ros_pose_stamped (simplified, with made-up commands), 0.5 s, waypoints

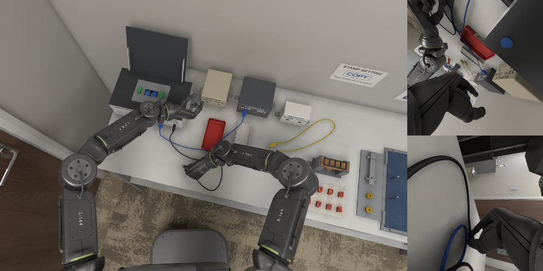R 449 -30 11, 33 59 -74, -85 52 4, 0, tips 11 30 104, 13 49 106, 6 37 55, -8 33 50, -18 33 45. L 671 -76 182, 77 -63 -9, 58 63 52, 14, tips 13 -21 104, 13 -58 106, 5 -36 62, -8 -34 55, -18 -33 50. Base. Camera 218 -74 1159, 31 -2 -95, -4 -100 1
right_pose: {position: {x: 0.4489, y: -0.0303, z: 0.0107}, orientation: {x: -0.447, y: 0.817, z: 0.195, w: 0.306}}
right_gripper: {position: 0.0000}
right_thumb: {thumb_x: 0.0113, thumb_y: 0.0304, thumb_z: 0.1036}
right_index: {index_x: 0.0131, index_y: 0.0492, index_z: 0.1059}
right_middle: {middle_x: 0.0057, middle_y: 0.0365, middle_z: 0.0551}
right_ring: {ring_x: -0.0083, ring_y: 0.0333, ring_z: 0.0501}
right_little: {little_x: -0.0178, little_y: 0.0328, little_z: 0.0453}
left_pose: {position: {x: 0.6714, y: -0.0764, z: 0.1815}, orientation: {x: 0.428, y: 0.602, z: -0.050, w: 0.673}}
left_gripper: {position: 0.0142}
left_thumb: {thumb_x: 0.0126, thumb_y: -0.0206, thumb_z: 0.1041}
left_index: {index_x: 0.0130, index_y: -0.0583, index_z: 0.1056}
left_middle: {middle_x: 0.0054, middle_y: -0.0363, middle_z: 0.0624}
left_ring: {ring_x: -0.0083, ring_y: -0.0343, ring_z: 0.0551}
left_little: {little_x: -0.0177, little_y: -0.0332, little_z: 0.0497}
base: {forward: 0.0000, left: 0.0000, turn_left: 0.000}

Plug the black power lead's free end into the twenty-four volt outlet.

right_pose: {position: {x: 0.4661, y: -0.0409, z: 0.0445}, orientation: {x: -0.410, y: 0.837, z: 0.181, w: 0.313}}
right_thumb: {thumb_x: 0.0120, thumb_y: 0.0417, thumb_z: 0.0999}
right_index: {index_x: 0.0157, index_y: 0.0342, index_z: 0.1002}
right_middle: {middle_x: 0.0057, middle_y: 0.0370, middle_z: 0.0530}
right_ring: {ring_x: -0.0083, ring_y: 0.0338, ring_z: 0.0483}
right_little: {little_x: -0.0178, little_y: 0.0338, little_z: 0.0437}
left_pose: {position: {x: 0.6726, y: -0.0767, z: 0.1808}, orientation: {x: 0.428, y: 0.602, z: -0.050, w: 0.673}}
left_thumb: {thumb_x: 0.0127, thumb_y: -0.0204, thumb_z: 0.1042}
left_index: {index_x: 0.0129, index_y: -0.0584, index_z: 0.1055}
left_middle: {middle_x: 0.0054, middle_y: -0.0363, middle_z: 0.0625}
left_ring: {ring_x: -0.0083, ring_y: -0.0343, ring_z: 0.0544}
left_little: {little_x: -0.0180, little_y: -0.0332, little_z: 0.0490}
base: {forward: 0.0001, left: -0.0001, turn_left: 0.000}
